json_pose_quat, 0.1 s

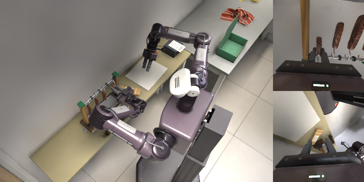R 434 -335 955, -7 58 -81, -77 49 42, 46. L 506 -52 1017, 99 -16 1, 16 99 0, 16. Base. Camera -26 623 2230, 27 -49 -83, -86 -51 2
{"right": {"position": [0.434, -0.335, 0.955], "rotation": [0.102, -0.412, 0.857, 0.291], "gripper": 0.046}, "left": {"position": [0.506, -0.052, 1.017], "rotation": [0.707, 0.055, 0.702, -0.058], "gripper": 0.016}, "base": [0.000, 0.000, 0.000]}

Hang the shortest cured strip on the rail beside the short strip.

{"right": {"rotation": [0.102, -0.413, 0.857, 0.292]}, "left": {"position": [0.522, -0.055, 1.018], "rotation": [0.706, 0.055, 0.703, -0.059], "gripper": 0.014}}
